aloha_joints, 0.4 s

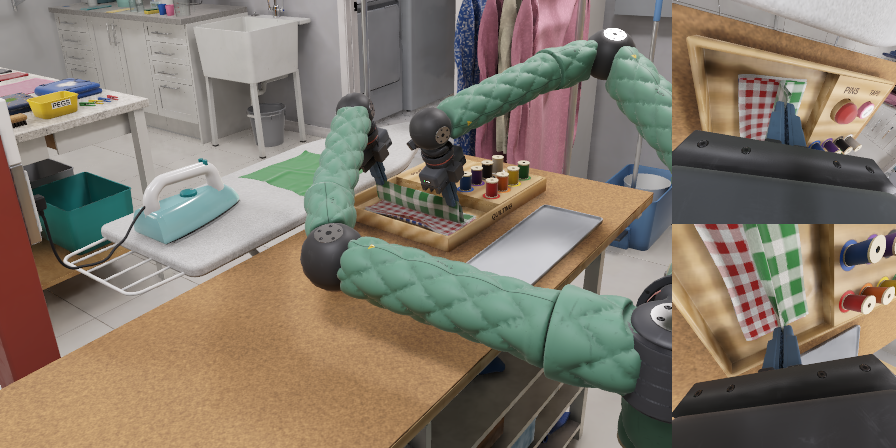R joints 122 40 -114 116 -76 102 74, 659 -209 82, -4 -40 -91, -9 -91 41, 2. L joints 91 7 -75 70 98 -84 -121, 870 -228 85, -4 -40 -92, -8 -91 40, 2. Torso joints 445. Base. Camera -46 1071 706, 58 -70 -42, -79 -61 -5
[1.589, 0.119, -1.311, 1.222, 1.707, -1.464, -2.120, 0.02, 2.137, 0.706, -1.981, 2.031, -1.321, 1.773, 1.295, 0.02, 0.445, 0.000, 0.000, 0.000]

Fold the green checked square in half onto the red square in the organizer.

[1.528, 0.186, -1.279, 1.286, 1.726, -1.377, -2.145, 0.05, 2.126, 0.616, -2.022, 2.013, -1.333, 1.814, 1.341, 0.05, 0.444, 0.000, 0.000, 0.000]
